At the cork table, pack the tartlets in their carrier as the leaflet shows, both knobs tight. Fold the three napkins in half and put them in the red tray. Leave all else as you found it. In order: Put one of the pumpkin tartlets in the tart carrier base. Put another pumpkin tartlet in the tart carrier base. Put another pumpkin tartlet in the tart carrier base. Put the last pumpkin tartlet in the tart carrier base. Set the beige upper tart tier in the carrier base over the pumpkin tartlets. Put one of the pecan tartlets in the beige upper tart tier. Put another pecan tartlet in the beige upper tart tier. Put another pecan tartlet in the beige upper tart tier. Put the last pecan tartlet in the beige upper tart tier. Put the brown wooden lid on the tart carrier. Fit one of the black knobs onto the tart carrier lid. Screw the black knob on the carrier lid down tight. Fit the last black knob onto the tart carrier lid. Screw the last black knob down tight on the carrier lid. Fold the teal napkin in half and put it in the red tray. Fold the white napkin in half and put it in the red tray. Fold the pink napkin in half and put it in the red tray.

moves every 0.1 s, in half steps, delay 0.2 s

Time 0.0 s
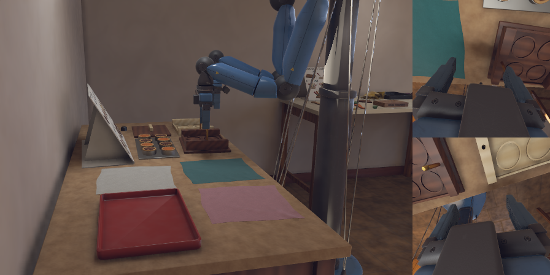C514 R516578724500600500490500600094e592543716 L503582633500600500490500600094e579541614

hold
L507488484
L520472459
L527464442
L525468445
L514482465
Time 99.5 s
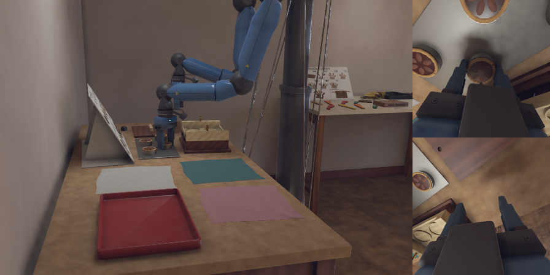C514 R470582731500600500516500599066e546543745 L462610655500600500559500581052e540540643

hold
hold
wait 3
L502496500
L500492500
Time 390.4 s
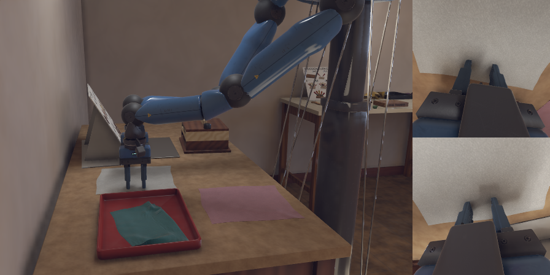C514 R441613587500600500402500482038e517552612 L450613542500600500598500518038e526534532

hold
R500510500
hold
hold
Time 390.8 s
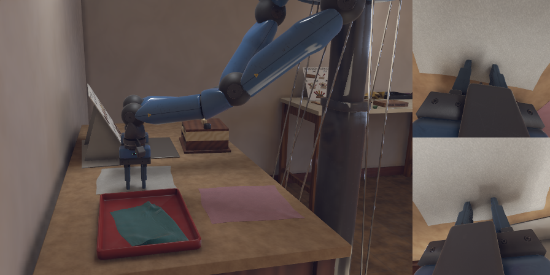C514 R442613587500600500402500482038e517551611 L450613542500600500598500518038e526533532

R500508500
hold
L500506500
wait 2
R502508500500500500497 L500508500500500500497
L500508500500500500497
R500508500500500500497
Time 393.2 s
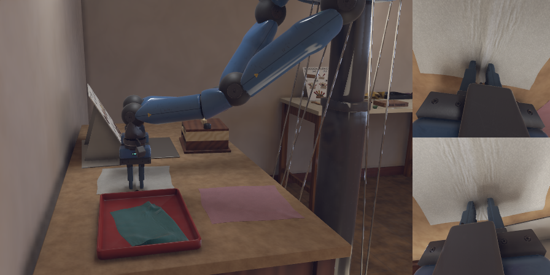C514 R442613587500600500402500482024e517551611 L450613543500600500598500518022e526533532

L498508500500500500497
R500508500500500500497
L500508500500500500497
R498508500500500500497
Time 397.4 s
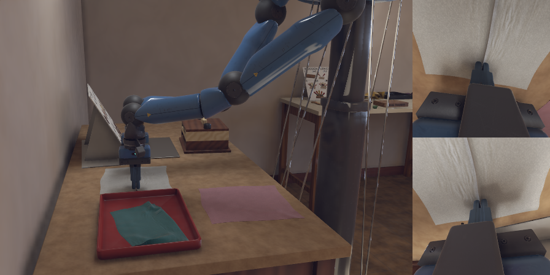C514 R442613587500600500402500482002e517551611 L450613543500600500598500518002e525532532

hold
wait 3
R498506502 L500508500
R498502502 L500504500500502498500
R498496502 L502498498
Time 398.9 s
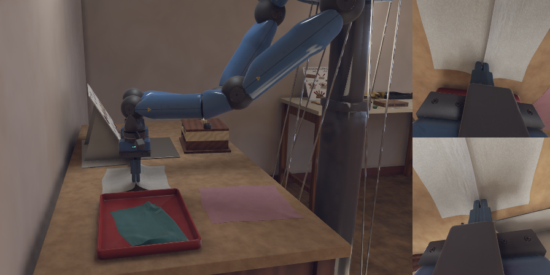C514 R442607587500600500402500482002e518552612 L450607543500600500598500517002e528535532

R502464502499500506500 L500464500497500506500
R502464502499500510500 L502464500497500510500
R502464500498500512500 L502464500498500512500
R500464500498500514500 L502464498498500514500
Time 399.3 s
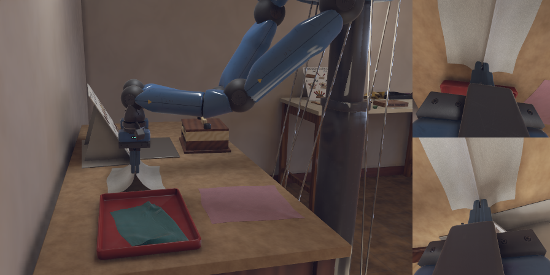C514 R442599587498600499402497482002e518552612 L450599542498600500598502517002e530538532

R500464500498500514500 L500464498498500514500
R500464500498500514500 L500464500498500514500
R500464502498500514500 L500464500496500514500
R500468502498500512500 L500468500496500512500
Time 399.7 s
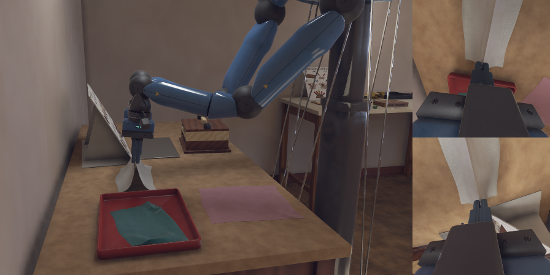C514 R442591587488599498402487482002e522554613 L450591542488599498598512517002e535543532

R500470500498500512500 L500470500498500512500
R500474500499500510500 L500474498499500510500
R500478500499500508500 L500478498497500508500
R500480500499500508500 L500480500497500508500
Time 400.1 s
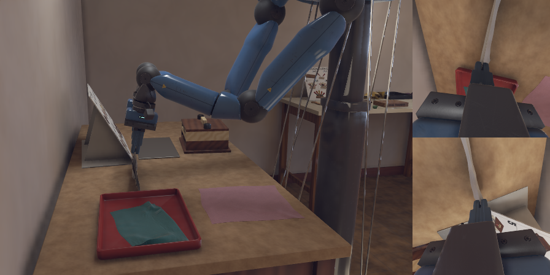C514 R442583587478597496404478483002e525556613 L450584542478598496596522517002e539546532

R500484502499500506500 L500484500499500506500
R500488502499500504500 L500488500499500504500
R500492500499500504500 L500492500499500504500
R500496500
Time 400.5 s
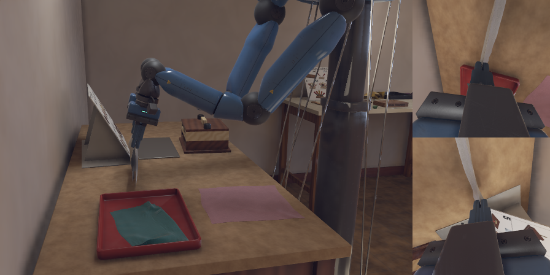C514 R442579587473596495406472483002e526556614 L450579542473596495595527517002e541547532

hold
hold
hold
hold
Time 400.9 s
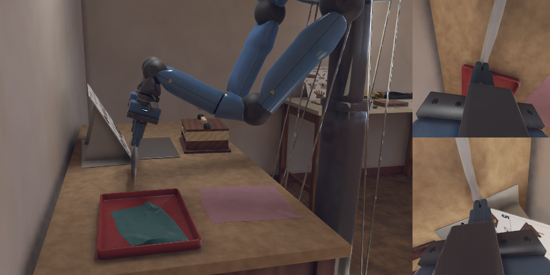C514 R442578587471596494406470483002e527557614 L450578542471596495594529517002e541547532

hold
hold
hold
hold
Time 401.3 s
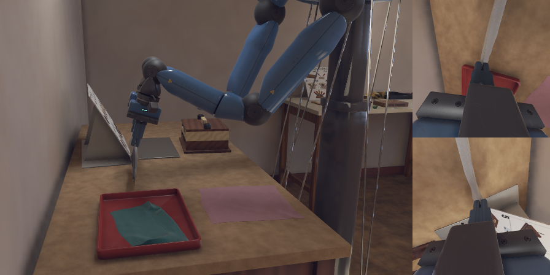C514 R441578587471596494406470483002e527557614 L450578542471596495594529517002e541547532

hold
hold
hold
R501498496 L501498494500498500500
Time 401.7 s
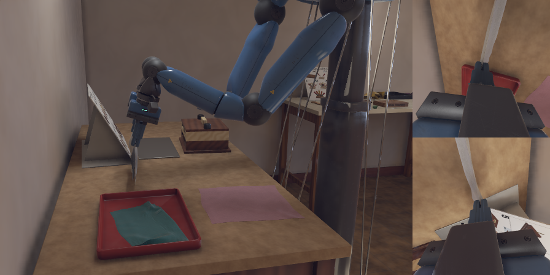C514 R441578587471596494406470483002e527557614 L450578542471596495594529517002e541547532

R499498492 L499496490500496502500
R498498488502500502500 L500498486
R498498484 L498498484499500504500
R497498479499500504500 L497496479
R496496475 L498496473497500504500
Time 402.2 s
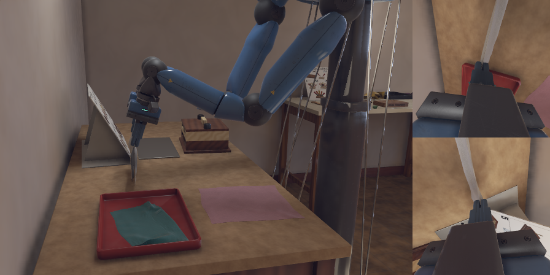C514 R441578585471595495406470483002e526556613 L450578541471595495594530518002e542547532

R496496471499500506500 L496496469497498504500
R495496467499500506500 L497496465499498506500
R496496461499498506500 L496496461499500506500
R494494457499498506500 L494496455499500506500
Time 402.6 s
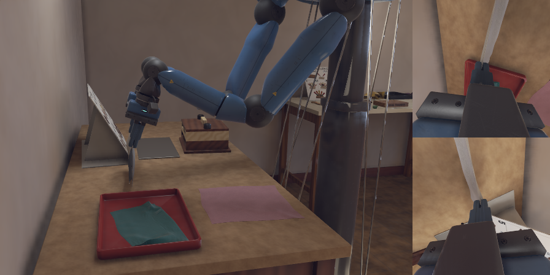C514 R440577580468594494407467483002e526556611 L449577535468595494593533518002e542548530

R493494452499500508500 L493494450499498508500
R491494448497500510500 L493494449497498508500
R492494444499500510500 L494494445497500510500
R491494440499498510500 L493494440499498510500
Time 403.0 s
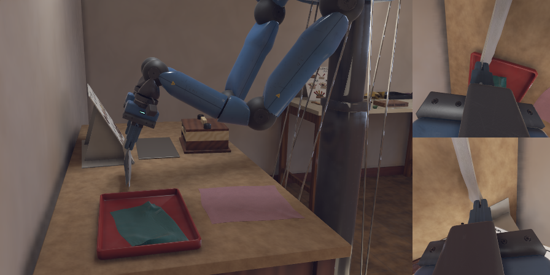C514 R439576570463593493409463482002e525555607 L448576526463593493591537519002e544550526

R491494438499498510500 L493494436499498510500
R491492438497498510500 L493492436497498510500
R491492440497498510500 L493494438497498510500
R491492440499500510500 L493494438497500510500
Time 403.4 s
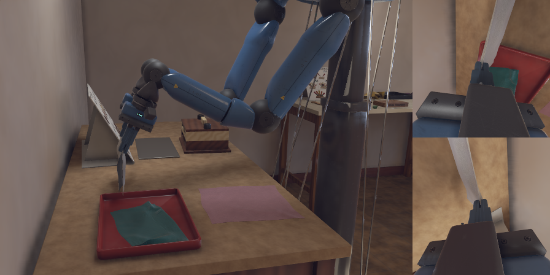C514 R437575557457590492412456482002e525553602 L446575513457590491588544519002e546551521

R495494439499500510500 L497494439497500510500
R499496439499498510500 L501494437499498510500
R505498440499498510500 L507496436499498510500
R509498439497500510500 L511498437497498510500
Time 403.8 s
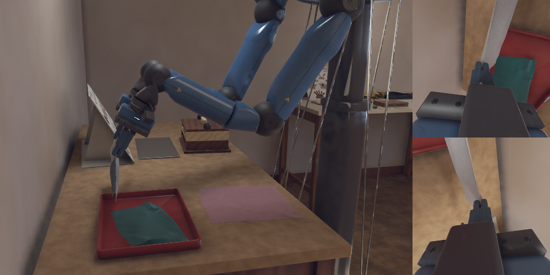C514 R435574543451586490415450482002e523550596 L445574499451586489585550518002e548552516

R511498439497500510500 L513500439497498510500
R511498441499498508500 L513500439497498510500
R511498441499498510500 L513498439497498510500
R511500441499500510500 L513498439499498510500
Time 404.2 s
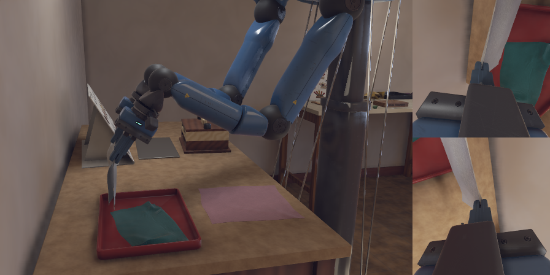C514 R437574530445582488419443483002e524548590 L447574486445582488580557518002e551553512

R512502443499500508500 L513500441499498508500
R512500447497498508500 L512500445497500508500
R509502453497498506500 L509502451497500506500
R504504456499500504500 L506504456
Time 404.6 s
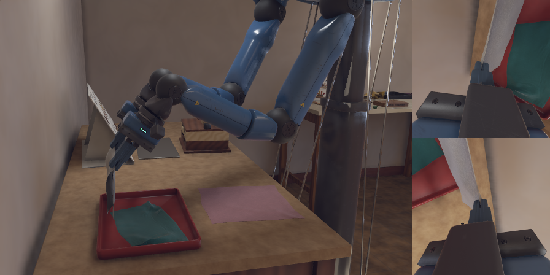C514 R439574518440579487423439483002e526545583 L449574474440579486577562519002e555554508

R502506462 L504506460
R501508468 L501508464
R500508472 L500510470
R500508476 L500508474
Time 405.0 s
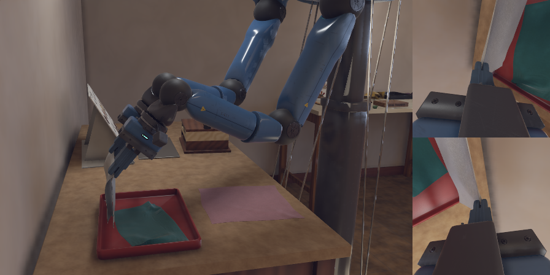C514 R441575506437576486426435483002e525541578 L451575462437577485575564518002e556554504

R499508482 L499506478
R498506486 L498506484
R497506490 L498504488
R499504494 L499502492
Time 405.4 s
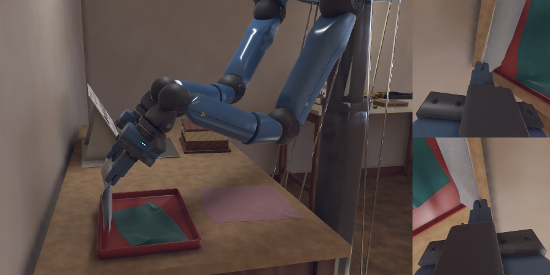C514 R440576501437576486426436483002e524537574 L451577457437577485575564518002e555553502

R501502496 L501502496
R500500500
hold
hold
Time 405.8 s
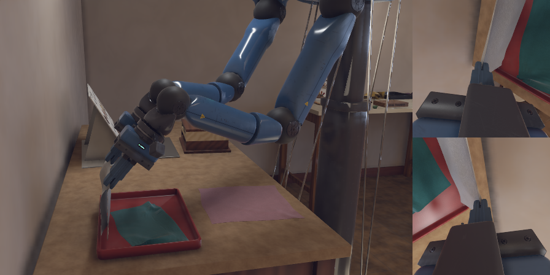C514 R440578498437577486425436483002e524536572 L450578454438577485575564518002e555553501

hold
hold
R502502500 L502500500
R504504503 L504504501
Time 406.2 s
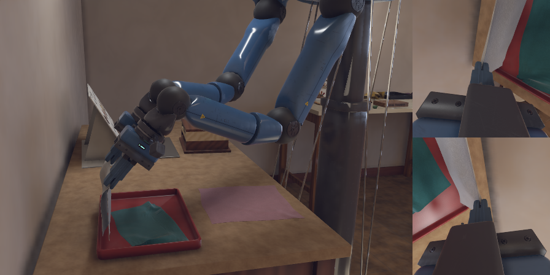C514 R440578498437576485425436483002e523536572 L450578454438577485575564518002e555553501

R508506503 L508506501
R510508503 L510508501
R510512503 L510510501
R512514504 L512512502
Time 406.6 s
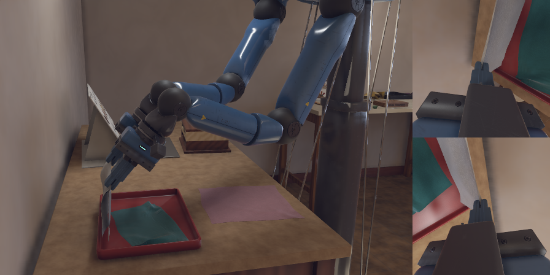C514 R441579499437577485425436483002e524536572 L451579455438577485575564518002e555553501

R514514504 L514514502
R516514504 L516516502
R516514504500500500500 L518514505
R517512507 L518512505
